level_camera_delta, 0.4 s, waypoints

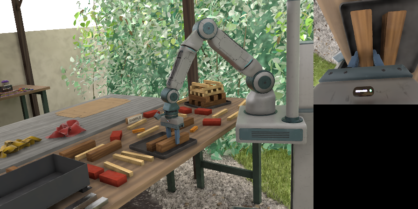R 33 541 1451, 0 100 0, -71 0 70, 40. Base. Camera 585, -2 24 97, 100 9 0

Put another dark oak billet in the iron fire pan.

R500516501500500500510 B500500500
